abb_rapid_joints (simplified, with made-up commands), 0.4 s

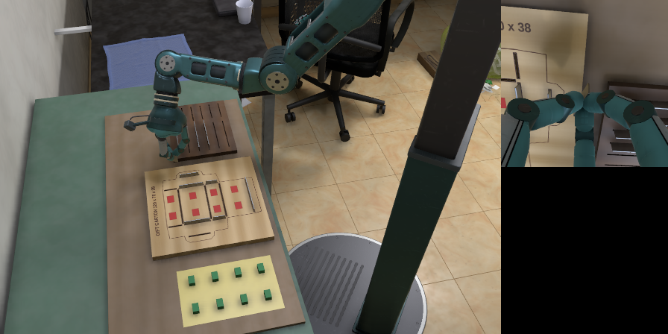R joints -18 29 65 39 -91 96, 502 209 76, 0 -1 -100, 24 -97 1, 0, tips 0 -10 152, 6 3 151, -6 3 151. Torso joints 766. Base. Camera -134 980 1016, 33 -62 -71, -89 -46 0
MoveAbsJ [-18.0,29.3,65.5,39.4,-91.1,96.1], v10, fine, tool0;
g_MoveTo 0.0;
Set_thumb [0.0,-9.6,151.6];
Set_index [5.5,3.2,151.1];
Set_middle [-5.6,3.3,151.0];
Set_torso [766.3];
Set_base [0.0,0.0,0.0];

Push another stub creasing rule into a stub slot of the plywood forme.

MoveAbsJ [-25.5,32.8,58.2,39.8,-94.7,86.1], v200, fine, tool0;
g_MoveTo 17.9;
Set_thumb [0.0,10.7,139.1];
Set_index [-18.1,-10.3,131.6];
Set_middle [17.9,-9.9,132.0];
